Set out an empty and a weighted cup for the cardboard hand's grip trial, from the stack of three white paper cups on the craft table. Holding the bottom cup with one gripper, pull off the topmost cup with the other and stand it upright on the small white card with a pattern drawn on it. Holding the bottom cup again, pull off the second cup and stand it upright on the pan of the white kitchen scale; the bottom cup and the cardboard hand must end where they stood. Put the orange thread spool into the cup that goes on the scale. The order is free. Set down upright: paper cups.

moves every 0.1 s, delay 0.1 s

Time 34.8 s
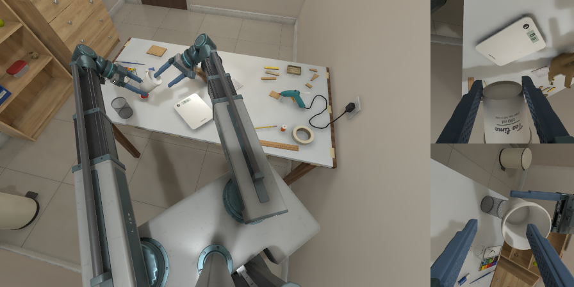C563 R438649402420559490442419491059e494612384 L419659399565575509487500599052e388612370

R500498499500500500470
R500498499
hold
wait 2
R500498499500500500478
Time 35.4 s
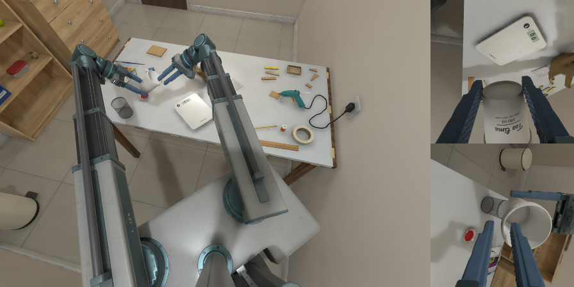C563 R438649402420559489442419491022e494612384 L419659399566575509487500599052e388612369

hold
hold
hold
hold
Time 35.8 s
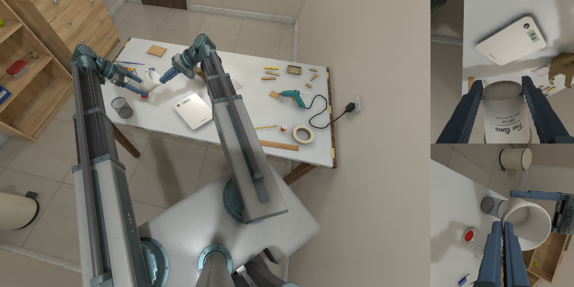C563 R438649402420559489442419491003e494612384 L419659399565575509487500599052e388612369

hold
R502498499
R503498499501500500500
R504497500501500501500 L500499499500500501500
R506496500500500501500 L500500499
R508496500 L500500499500500502500
